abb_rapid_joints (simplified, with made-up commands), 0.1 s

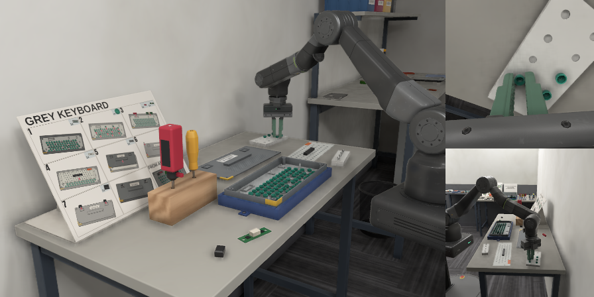R joints 4 61 51 0 68 41, 724 -108 28, 0 0 -100, 70 72 0, 12. Torso joints 424. Base. Camera -374 1085 448, 74 -61 -28, -64 -77 -2
MoveAbsJ [3.7,61.3,50.8,0.0,67.9,40.6], v10, fine, tool0;
g_MoveTo 11.8;
Set_torso [423.8];
Set_base [0.0,0.0,0.0];

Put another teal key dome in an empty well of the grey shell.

MoveAbsJ [3.7,61.0,50.6,0.0,68.4,40.6], v20, fine, tool0;
g_MoveTo 9.6;
Set_base [-0.1,0.0,0.0];
